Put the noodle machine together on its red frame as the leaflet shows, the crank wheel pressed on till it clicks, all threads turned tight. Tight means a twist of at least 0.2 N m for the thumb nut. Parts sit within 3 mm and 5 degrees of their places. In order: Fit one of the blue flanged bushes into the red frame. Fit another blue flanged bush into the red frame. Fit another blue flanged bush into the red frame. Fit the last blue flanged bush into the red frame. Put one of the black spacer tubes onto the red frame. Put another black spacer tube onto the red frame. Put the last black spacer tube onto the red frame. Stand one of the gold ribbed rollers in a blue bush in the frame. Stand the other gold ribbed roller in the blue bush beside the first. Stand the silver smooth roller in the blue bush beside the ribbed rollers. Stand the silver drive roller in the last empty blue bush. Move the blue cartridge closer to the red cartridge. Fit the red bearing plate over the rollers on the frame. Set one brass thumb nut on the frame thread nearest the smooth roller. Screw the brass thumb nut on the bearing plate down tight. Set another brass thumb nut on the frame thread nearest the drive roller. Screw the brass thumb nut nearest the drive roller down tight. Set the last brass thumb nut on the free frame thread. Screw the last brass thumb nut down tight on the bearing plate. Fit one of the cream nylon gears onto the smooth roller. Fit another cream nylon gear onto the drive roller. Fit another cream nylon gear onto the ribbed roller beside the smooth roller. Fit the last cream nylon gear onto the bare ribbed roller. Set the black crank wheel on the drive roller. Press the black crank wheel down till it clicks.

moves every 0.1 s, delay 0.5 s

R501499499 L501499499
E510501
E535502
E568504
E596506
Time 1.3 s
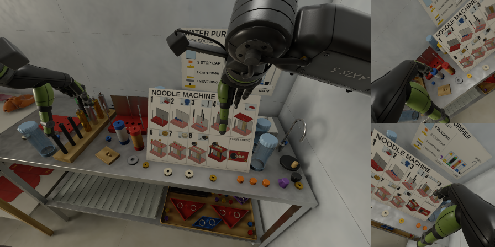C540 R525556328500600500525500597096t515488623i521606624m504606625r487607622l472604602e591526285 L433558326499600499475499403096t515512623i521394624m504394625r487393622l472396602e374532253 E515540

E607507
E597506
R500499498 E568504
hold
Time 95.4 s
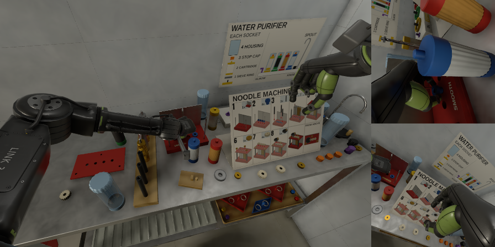C544 R569557327500600500486500599019t515524624i515571625m507543574r490540566l479539559e627550269 L497635371472587541417500444009t515471624i515438625m507455562r490457556l478458551e427557313 E502544

L499503499
L499503499
L499502499
hold
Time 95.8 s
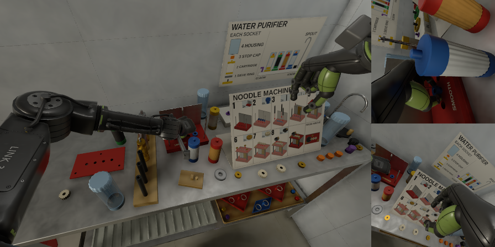C544 R569555327500600500486500599019t515524624i515571625m507543574r490540566l479539559e626549269 L497634371472587541417500444010t515471624i515438625m507455562r490457556l478458551e427556313 E502544

hold
hold
Lt502488497i502511497
Lt501500500i500501500
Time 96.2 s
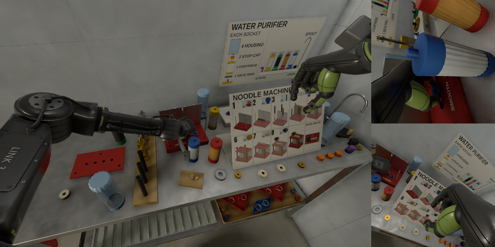C544 R569556327500600500486500599019t515524624i515571625m507543574r490540566l479539559e626549269 L497635371472587541417500444010t515471624i515438625m507455562r490457556l478458551e427556313 E502544

Lt500502500i500498500
Lt500504500i500496500
Lt501506500i500494500m500500502r500501502l500501501
Li500494500m500501506r500500504l501502505
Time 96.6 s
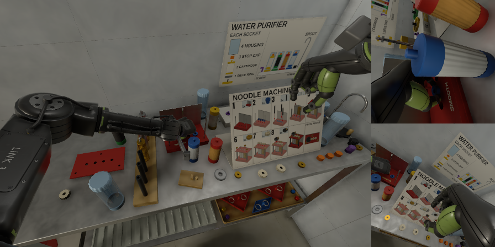C544 R569556328500600500486500599019t515524624i515571625m507543574r490540566l479539559e626550269 L497636371472587541417500444009t514471624i515437625m507455562r490457556l478458551e427557313 E502544

Lt502505500i500494500r500501504l500501503
Li500495500m499500506r500502506l501502505
Lm499500506r500502505
Lt502499500i500499500m500501505r500501505l501501504
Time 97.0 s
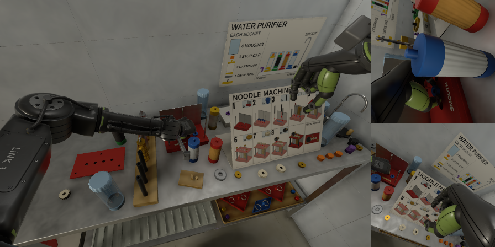C544 R569556328500600500486500599019t515524624i515571625m507543574r490540566l479539559e626550269 L497636371472587542417500444013t513473624i515435625m507455562r490457556l478458551e427557313 E502544

L499492499t503490499i501509499m500501502r500500501l500500501
L499479499t503481496i502517496m500500497r500500497l500499498
L499467499t502478494i502521494m500500497r500500497l501500497
L499462498t499509502i499493502m500500502r500500502l500500502e496472498
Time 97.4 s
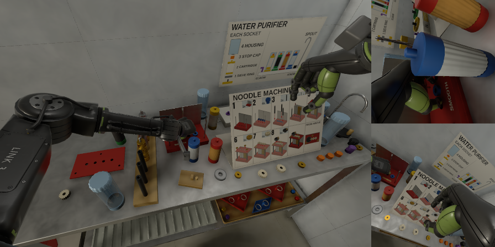C544 R569556327500600500486500599019t515524624i515571625m507543574r490540566l479539559e626550269 L497636371472587542417500444020t513477624i515429625m507456569r490459561l478460555e427557313 E502544

L499461498m500500502r500500502l500500502e499470498
L499460499500499500500m500500502r500500502l500500502
L497459498498496498500m500500502r500500501l500500501
L494453496496492495500
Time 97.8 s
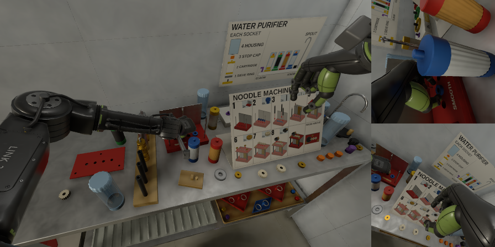C544 R569556327500600500486500599019t515524624i515571625m507543574r490540566l479539559e626549269 L497632371472587541417500444006t516468623i516437623m506457572r490460564l478461558e427554313 E502544

L487450492496490494500r500500501
L480452487496489493500e481473486
L473456483495489493500
L468462479495489493500
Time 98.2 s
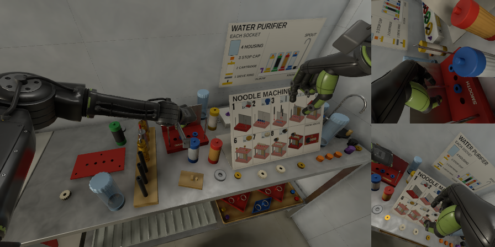C544 R569557327500600500486500599019t515524624i515571625m507543574r490540566l479539559e627550269 L497617371472587541418500443016t515475625i515431625m506457573r490460565l478461559e425544312 E502544

L465467477495488493500
L463468476495488494500
L462469476495489494500
L462470476495489493500e468492470
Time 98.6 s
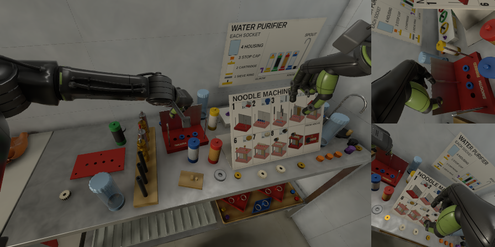C544 R569557327500600500486500599019t515524624i515571625m507543574r490540566l479539559e627550269 L492597368474591533426504432019t515477625i515430625m506457575r490460566l478461559e418532307 E502544

L462471475495489493500
L462470475495488494500
L462470475495488494500
L462470476495489494500
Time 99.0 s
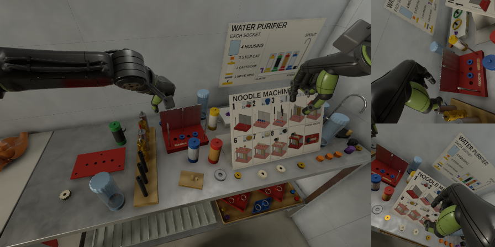C544 R569557327500600500486500599019t515524624i515571625m507543574r490540566l479539559e627550269 L478582358479595522440505420019t515477625i515430625m506457575r490460566l478461559e404526297 E502544

L462470476495489494500
L462470475495489494500
L466479478495489494500e483507472
L474497483496491495500
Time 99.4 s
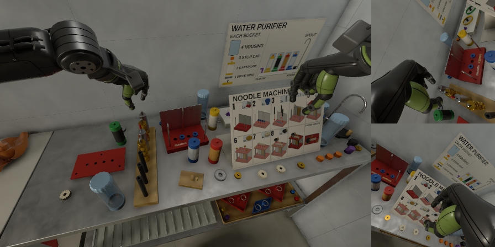C544 R570557328500600500486500599019t515524624i515571625m507543574r490540566l479539559e627550269 L463570347486598513454505411019t515477625i515430625m506457575r490460566l478461559e390524283 E502544

L484507490497494497500
L493505496498497498500
hold
hold
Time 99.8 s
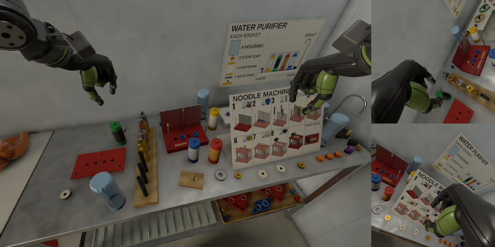C544 R570557328500600500486500599019t515524624i515571625m507543574r490540566l479539559e627550269 L447557337495600505470503405019t515477625i515430625m506457575r490460566l478461559e380527270 E502544

hold
hold
hold
hold
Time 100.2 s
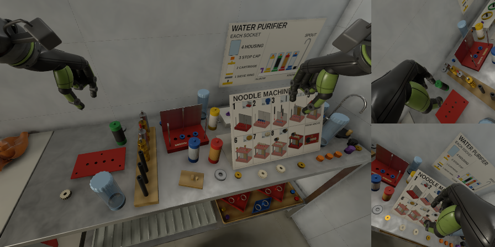C544 R570556328500600500486500599019t515524624i515571625m507543574r490540566l479539559e627550270 L440558332500600500479500402019t515477625i515430625m506457575r490460566l478461559e376531264 E502544

L501499499
hold
hold
hold
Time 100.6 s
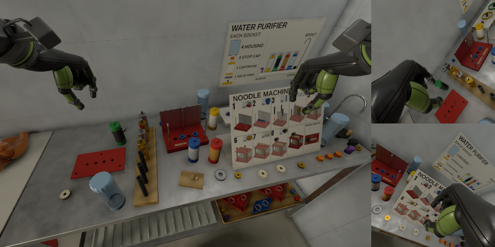C544 R570556328500600500486500599019t515524624i515571625m507543574r490540566l479539559e627550269 L440557332500600500480500402019t515477625i515430625m506457575r490460566l478461559e376531264 E502544

B500501504
B500503516
B499505532
B499508547
B499510559
B499512566
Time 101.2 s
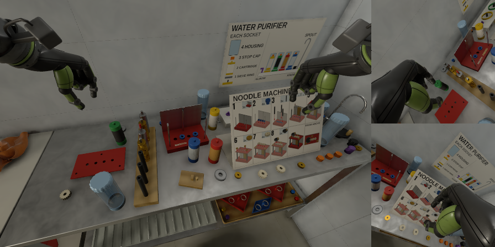C544 R570556328500600500486500599019t515524624i515571625m507543574r490540566l479539559e627550269 L440557332500600500480500402019t515477625i515430625m506457575r490460566l478461559e376530264 E502544

B498512569
L499499498 B498511565
B499510558
B499508546
